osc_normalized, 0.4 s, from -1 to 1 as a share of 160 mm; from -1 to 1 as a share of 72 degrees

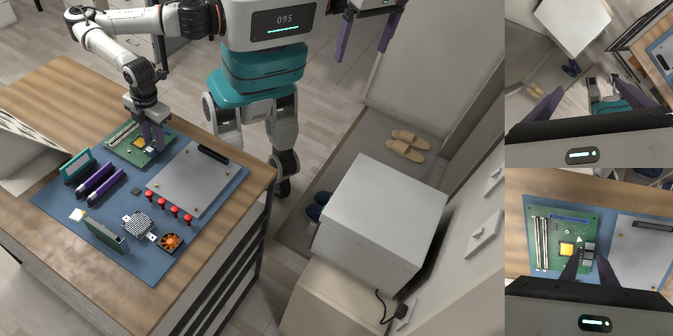R 239 -437 60, 0 0 -100, 82 57 -1, 38. L 346 136 327, 0 0 -100, 0 -100 0, 128. Base. Camera 1029 -497 903, -56 28 -78, 38 92 6

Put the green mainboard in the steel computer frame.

[-0.004, -0.001, -0.075, 0.000, 0.000, 0.000, 0.40, 0.000, 0.000, 0.000, 0.000, 0.000, 0.000, -1.00, 0.000, 0.000, 0.000]
